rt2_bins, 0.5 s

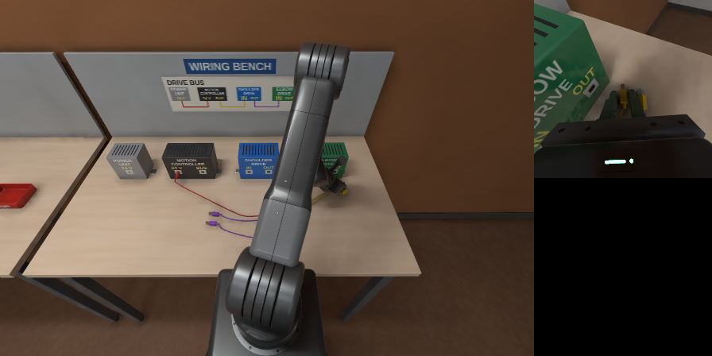R 556 -294 26, 41 -61 -68, -83 -56 0, 21. Base. Head 0 48. Camera -89 -1 777, 67 0 -74, 0 -100 0

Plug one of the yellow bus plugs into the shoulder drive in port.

0 129 127 123 128 128 128 255 128 128 128 128 128
